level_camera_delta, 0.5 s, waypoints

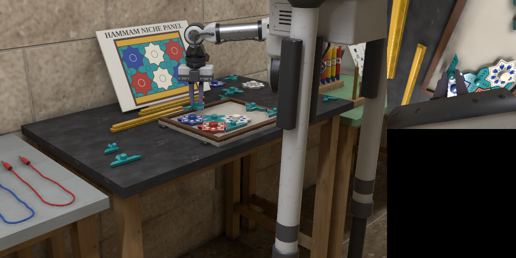R 2 440 1480, 0 100 0, 99 0 -15, 17. Base. Camera 504, -1 34 94, 100 2 0

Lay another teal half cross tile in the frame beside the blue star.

R499527500500500500511
